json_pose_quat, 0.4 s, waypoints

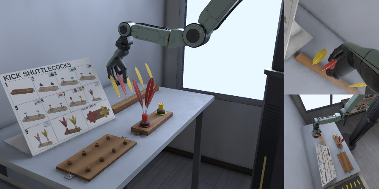R 596 322 962, -32 -18 -93, 81 45 -37, 28, tips 19 33 149, 31 79 150, 8 80 150, -13 48 79. Base. Camera -632 945 1344, 81 -49 -31, -52 -85 1
{"arm": {"position": [0.596, 0.322, 0.962], "rotation": [0.095, -0.500, -0.845, 0.163], "gripper": 0.028, "thumb": [0.019, 0.033, 0.149], "index": [0.031, 0.079, 0.150], "middle": [0.008, 0.080, 0.150], "ring": [-0.013, 0.048, 0.079]}, "base": [0.000, 0.000, 0.000]}

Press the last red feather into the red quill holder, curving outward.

{"arm": {"position": [0.593, 0.322, 0.958], "gripper": 0.024, "thumb": [0.019, 0.036, 0.149], "index": [0.031, 0.076, 0.150], "middle": [0.008, 0.078, 0.149]}}
